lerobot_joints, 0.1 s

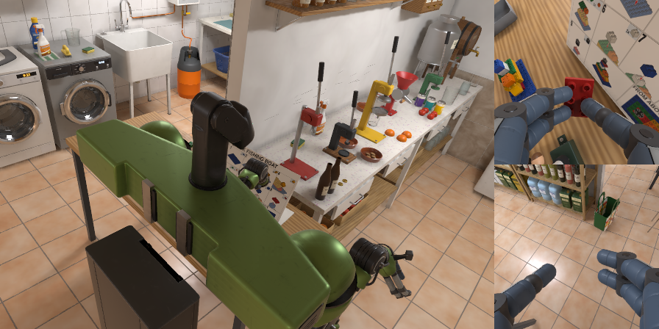R joints -1 8 131 -7 -81 129, 576 -306 388, 40 -59 -70, -84 -54 -2, 43, tips 0 -30 145, 12 30 146, -12 30 146. L joints 12 25 83 -1 -70 117, 682 440 229, 10 63 -77, 80 -51 -31, 9, tips 0 13 145, 12 -13 147, -12 -13 147. Torso joints 816. Base. Camera -315 -373 1259, 63 52 -58, 70 -71 12
{"right_j1.pos": -1.3, "right_j2.pos": 8.1, "right_j3.pos": 130.8, "right_j4.pos": -7.2, "right_j5.pos": -80.7, "right_j6.pos": 129.0, "right_grip.pos": 34, "right_thumb_x.pos": 0.0, "right_thumb_y.pos": -30.3, "right_thumb_z.pos": 145.0, "right_index_x.pos": 11.5, "right_index_y.pos": 29.6, "right_index_z.pos": 146.5, "right_middle_x.pos": -11.5, "right_middle_y.pos": 29.6, "right_middle_z.pos": 146.4, "left_j1.pos": 12.5, "left_j2.pos": 25.3, "left_j3.pos": 82.7, "left_j4.pos": -1.4, "left_j5.pos": -70.0, "left_j6.pos": 116.9, "left_grip.pos": 7, "left_thumb_x.pos": 0.0, "left_thumb_y.pos": 13.2, "left_thumb_z.pos": 144.5, "left_index_x.pos": 11.5, "left_index_y.pos": -12.9, "left_index_z.pos": 146.6, "left_middle_x.pos": -11.5, "left_middle_y.pos": -12.6, "left_middle_z.pos": 146.8, "t1.pos": 815.8, "forward.pos": 0.0, "left.pos": 0.0, "turn_left.pos": 0.0}

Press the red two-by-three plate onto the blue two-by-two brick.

{"right_j1.pos": -1.3, "right_j2.pos": 8.1, "right_j3.pos": 130.8, "right_j4.pos": -7.2, "right_j5.pos": -80.7, "right_j6.pos": 129.0, "right_grip.pos": 34, "right_thumb_x.pos": 0.0, "right_thumb_y.pos": -30.6, "right_thumb_z.pos": 145.1, "right_index_x.pos": 11.5, "right_index_y.pos": 30.0, "right_index_z.pos": 146.4, "right_middle_x.pos": -11.5, "right_middle_y.pos": 29.8, "right_middle_z.pos": 146.3, "left_j1.pos": 19.6, "left_j2.pos": 26.1, "left_j3.pos": 83.1, "left_j4.pos": -0.6, "left_j5.pos": -71.2, "left_j6.pos": 114.5, "left_grip.pos": 0, "left_thumb_x.pos": 0.0, "left_thumb_y.pos": -6.7, "left_thumb_z.pos": 134.6, "left_index_x.pos": 11.5, "left_index_y.pos": 4.2, "left_index_z.pos": 139.4, "left_middle_x.pos": -11.5, "left_middle_y.pos": 4.5, "left_middle_z.pos": 139.6, "t1.pos": 815.8, "forward.pos": -0.1, "left.pos": -0.1, "turn_left.pos": 0.0}
